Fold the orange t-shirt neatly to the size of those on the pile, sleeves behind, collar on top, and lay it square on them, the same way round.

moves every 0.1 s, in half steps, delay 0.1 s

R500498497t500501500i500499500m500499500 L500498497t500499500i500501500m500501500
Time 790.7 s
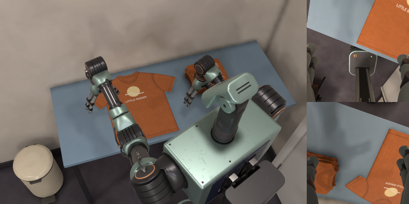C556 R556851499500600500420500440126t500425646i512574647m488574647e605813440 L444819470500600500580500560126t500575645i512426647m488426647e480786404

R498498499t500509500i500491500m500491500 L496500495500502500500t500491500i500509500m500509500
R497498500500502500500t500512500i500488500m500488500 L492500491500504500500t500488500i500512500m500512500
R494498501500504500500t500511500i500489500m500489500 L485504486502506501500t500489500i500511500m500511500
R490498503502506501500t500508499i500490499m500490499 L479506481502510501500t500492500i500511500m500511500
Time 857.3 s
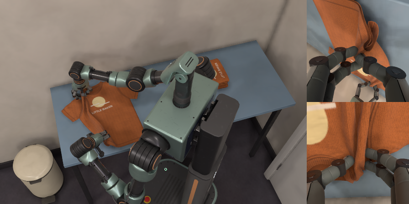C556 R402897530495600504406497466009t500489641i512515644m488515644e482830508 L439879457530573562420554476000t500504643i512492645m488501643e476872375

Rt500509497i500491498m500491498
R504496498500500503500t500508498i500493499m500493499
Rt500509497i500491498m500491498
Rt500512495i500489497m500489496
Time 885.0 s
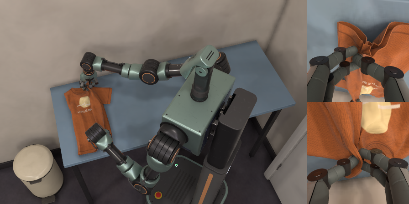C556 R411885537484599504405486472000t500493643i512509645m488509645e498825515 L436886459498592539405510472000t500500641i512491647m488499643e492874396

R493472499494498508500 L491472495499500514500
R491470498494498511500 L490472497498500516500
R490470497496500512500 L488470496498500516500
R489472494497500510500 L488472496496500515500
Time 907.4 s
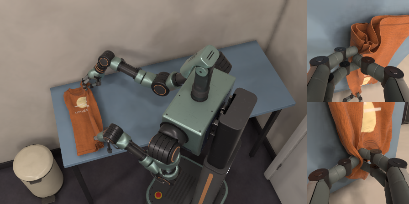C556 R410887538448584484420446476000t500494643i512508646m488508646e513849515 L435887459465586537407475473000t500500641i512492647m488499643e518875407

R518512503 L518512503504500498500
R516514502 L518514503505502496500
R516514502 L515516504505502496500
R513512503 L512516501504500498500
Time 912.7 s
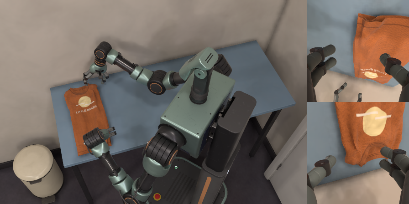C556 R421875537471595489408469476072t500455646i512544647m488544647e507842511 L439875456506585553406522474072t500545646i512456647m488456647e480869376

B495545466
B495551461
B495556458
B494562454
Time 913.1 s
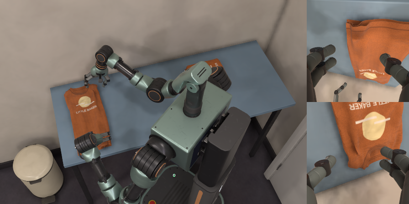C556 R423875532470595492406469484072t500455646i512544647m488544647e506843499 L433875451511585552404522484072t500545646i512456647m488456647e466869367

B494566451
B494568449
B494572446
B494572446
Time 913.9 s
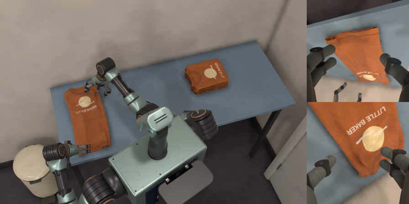C556 R425875519469595501406469513072t500455646i512544647m488544647e495842462 L410875438526585547403522513072t500545646i512456647m488456647e417869348

B494564451
B494563453
B494558457
B495551462
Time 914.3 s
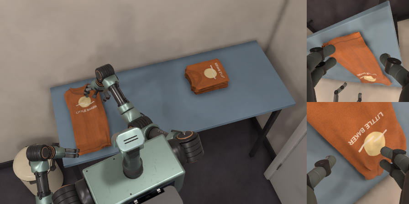C556 R425875512469595506409469527072t500455646i512544647m488544647e485842445 L398875434533585542406522528072t500545646i512456647m488456647e391869344

B495545466
L507496501500500500500 B496540469
B496533475
L501498498 B497525481
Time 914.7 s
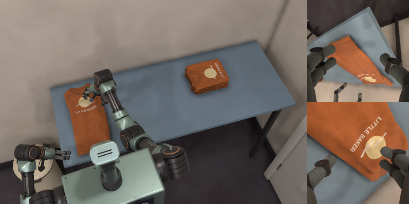C556 R424875507470595509412469537072t500455646i512544647m488544647e477843435 L389875433537584539410523537072t500545646i512456647m488456647e373869344

B498517487
B499509493
hold
hold
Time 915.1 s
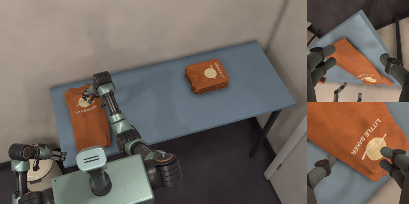C556 R423875505471595510414469540072t500455646i512544647m488544647e473843430 L385875432539584537412523541072t500545646i512456647m488456647e365869344

hold
hold
hold
hold
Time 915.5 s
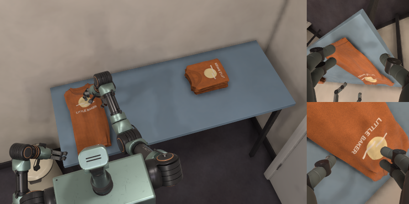C556 R424875506471595510414469540072t500455646i512544647m488544647e474843431 L385875433539585537412523541072t500545646i512456647m488456647e365869344

hold
hold
R502498497500502500500t500504500i500495500m500495500 L498500506t500495500i500505500m500505500
R502498497498504499500 L493502512502500501500
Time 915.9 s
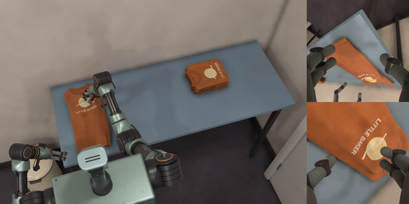C556 R424875505471595510414469540072t500455646i512544647m488544647e473843430 L385875433539584537412523541072t500545646i512456647m488456647e365869344

R502500497498506499500t500505500m500495500 L487502523502500504500t500495500m500505500
R502502497496508499500 L481502534502500507500t500496500i500503500
R505502496494510498500t500511498i500492499m500492499 L478504544502500507500t500490499i500508499m500508499
R505502496494514498500t500503500i500497500m500497500 L476504550502500507500t500499500i500501500m500501500
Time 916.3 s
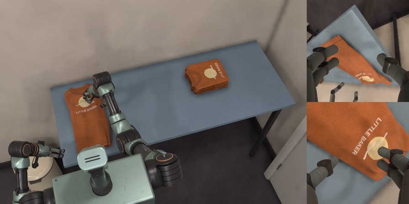C556 R424875505472595510415470544063t500460646i512540647m488539647e473842430 L382876437537585538411520541062t500540646i512461647m488461647e367869349

R505502496495514496500t500499500i500500499m500501500 L478502551502500507500t500502500i500499500m500499500
R505502494495514496500i500503500m500503500 L481500551503502510500
R505502494494514498500 L484500546501504508500
R504502495494514498500m500501500 L487500546501504508500
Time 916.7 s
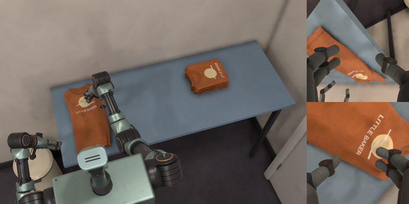C556 R424876505475597509419475554059t500462646i512537646m488537647e473842431 L377877448533586538411515542059t500538646i512462647m488463647e370869359

R504502495495514496500 L490500545500504510500
R504500495495514496500 L493500545498506509500
R505502494496514499500 L497500540498508509500
R504502495496514499500 L499500540498510509500
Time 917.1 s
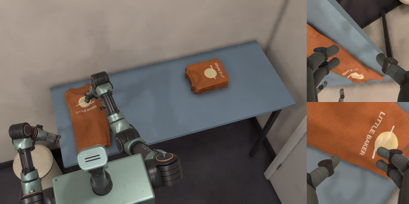C556 R425877504478597507425479563060t500461646i512538646m488538646e472841431 L374878458529588536412510546060t500539646i512462647m488462647e374867371

R505502494495514496500 L503500538498510509500
R505500494495514496500 L507500541497510508500
R505502494495514496500 L509502537495512509500
R504502495495514496500 L511504534495514509500
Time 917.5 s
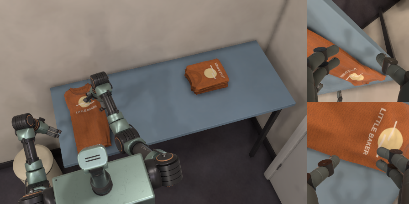C556 R426878503481598506432482571060t500461646i512538646m488538646e472841430 L374879467527591532415507552060t500539646i512462647m488462647e378863381

R504500495495514496500 L515504532495514509500
R505502494497514498500 L518504532495516509500
R506502495497514498500 L521504532495518509500
R506502495496514495500 L522504530497518510500
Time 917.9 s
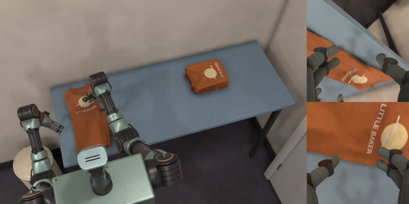C556 R426879502484599505439486578060t500461646i512538646m488538646e471840431 L376880474524594526421504561060t500539646i512462647m488462647e383859390

R504500495496514495500 L526504528497518510500
R502500494497514498500 L528504526495518509500
R505500494497514498500 L527504524495520509500
R505502494496514495500 L528502522494522511500
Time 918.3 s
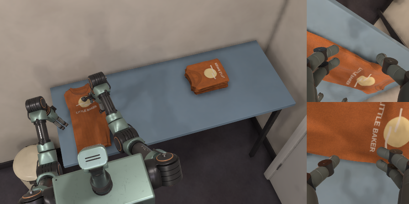C556 R427879502487599504447490584060t500461646i512538646m488538646e471840431 L381882481521596519430501571060t500539646i512462647m488462647e389854398

R505502494496514495500 L532502520494524511500
R504500495497514498500 L535502520494524511500
R505500494497514498500 L535500517493524512500
R505500494498514496500 L536496515493526512500
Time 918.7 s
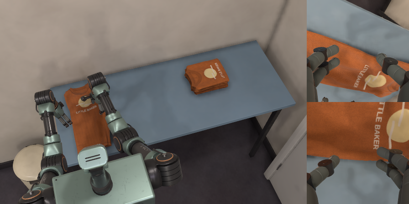C556 R428880501491600502456494590060t500461646i512538646m488538646e470839431 L387883486517598511443500582060t500539646i512462647m488462647e394848404

R504500495498514496500 L536494513493526512500
R502500494498514496500 L534492511494526511500
R502498494498512496500 L531492509496524512500
R504498495498510496500 L524492506497520510500
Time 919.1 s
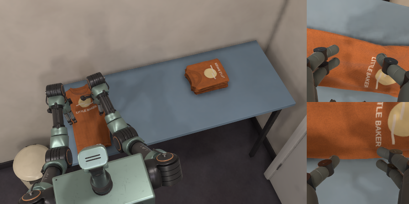C556 R429881500494600501466497594060t500461646i512538646m488538646e470839431 L394882489509600503460501592060t500539646i512462647m488462647e399840410

R504498495498508499500 L519490502497514508500
R504500495498504499500 L513492500498510503500
hold
hold
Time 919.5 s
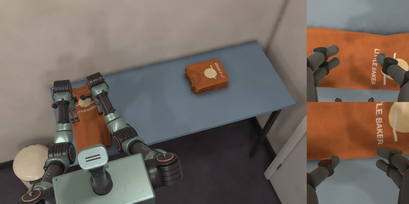C556 R429881500496600500471498596060t500461646i512538646m488538646e469839431 L398881490504600500471502596060t500539646i512462647m488462647e403836412

L500498497500500500500
hold
hold
R500504497 L502504497
R500510497 L502510497
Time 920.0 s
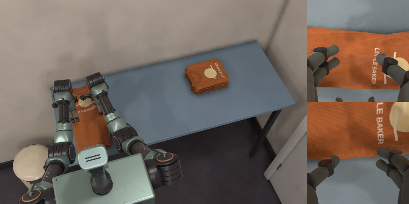C556 R429881500496600500471499596060t500461646i512538646m488538646e469838431 L398881491504600499471502596060t500539646i512462647m488462647e403836412

R501518498 L502518497
R501524498 L501524498
R502530497 L501530498
R502530497 L501530498
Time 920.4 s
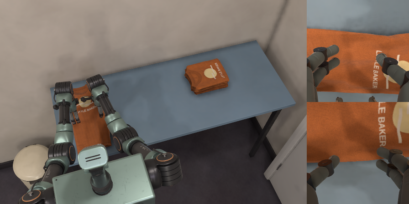C556 R429886500496600500471499596060t500461646i512538646m488538646e470839431 L399886491504600499471502596060t500539646i512462647m488462647e403837412

R501528498 L500528497
R500526497 L501526496
R501524496 L502524497
R502520497 L501520498
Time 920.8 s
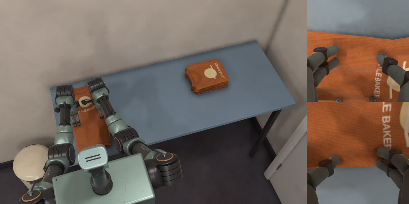C556 R429892500496600500471499596060t500461646i512538646m488538646e471840430 L399892491504600499471502596060t500539646i512462647m488462647e402838411

R501514498 L500514497
R501510498 L500510497
R501508498 L501506496
R501504498 L500504497
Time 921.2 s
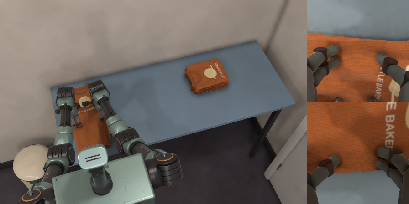C556 R429895500496600500471499596060t500461646i512538646m488538646e471841430 L399895491504600499471502596060t500539646i512462647m488462647e402838411

R502502497t500499500
R502504497 L501502498
hold
R501502498500502500500t500501500 Lt500499500i500501500
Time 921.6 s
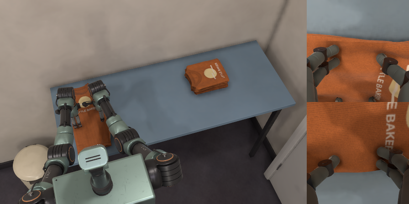C556 R429896500496600500471498596060t500461645i512538646m488538646e471841430 L399896491504600499471502596060t500539646i512462647m488462647e402838411

Rt500506500i500496500m500496500 Lt500494499i500505499m500505499
Rt500512498i500491499m500491499 Lt500488498i500509499m500509499
Rt500518496i500486498m500486498 Lt500482497i500514498m500514498
Rt500520495i500484497m500484497 Lt500482496i500515498m500515498
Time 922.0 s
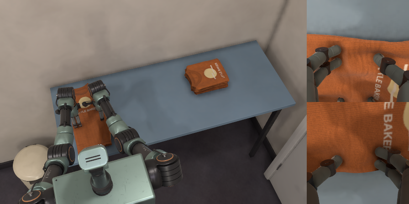C556 R429896500496600500472498596048t500468644i512533646m488533646e471841430 L399896491504600499471502596047t500532644i512467646m488467646e402837411

Rt500512498i500489499m500489499 Lt500489498i500510499m500510499
Rt500504501 Lt500499500i500503500m500503500
Rt500499502i500498501 Lt500508503i500496502m500495502
Rt500496502i500501501m500501501 Lt500512503i500492502m500492502
